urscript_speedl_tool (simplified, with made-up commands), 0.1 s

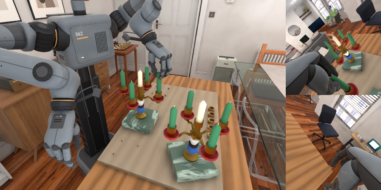R -209 385 290, 0 100 1, -1 1 -100, 28, tips 16 16 123, 26 76 125, 6 43 75, -13 40 67. L 64 266 586, 5 100 -4, -74 6 67, 12, tips 17 -31 123, 25 -59 125, 6 -59 124, -14 -43 56. Base. Camera 567, -1 53 85, 100 1 0

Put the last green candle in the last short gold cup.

right: speedl(in_tool([0.000, 0.000, 0.000, 0.00, 0.00, 0.00]), a=5)
right: rq_move(183)
right: set_thumb([0.000, 0.000, 0.000])
right: set_index([0.000, 0.000, 0.000])
right: set_middle([0.000, 0.000, 0.000])
right: set_ring([0.000, 0.000, 0.000])
left: speedl(in_tool([-0.003, -0.002, 0.024, 0.00, 0.00, 0.00]), a=5)
left: rq_move(254)
left: set_thumb([-0.005, 0.015, 0.006])
left: set_index([0.000, 0.000, 0.000])
left: set_middle([0.000, 0.000, 0.000])
left: set_ring([0.000, 0.000, 0.000])
set_base([0.000, 0.000, 0.00])
